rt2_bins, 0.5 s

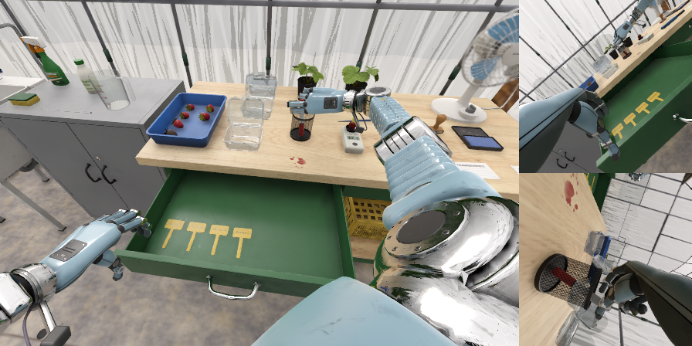R 583 -618 276, 80 -46 -38, 50 87 0, 36, tips 16 63 127, 25 115 128, 7 115 127, -10 63 69, -21 61 61. L 437 47 203, 5 -7 -100, -61 79 -9, 80, tips 16 -41 127, 24 -137 127, 6 -137 127, -11 -138 122, -27 -141 106. Camera 95 -49 670, 56 -42 -71, -60 -80 0

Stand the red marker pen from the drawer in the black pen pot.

0 122 130 148 128 128 128 171 128 128 128 128 128 128 128 128 128 128 128 130 128 128 129 128 128 128 128 128 128 67 128 128 128 128 128 128 128 128 128 128 128 128 128 128 128
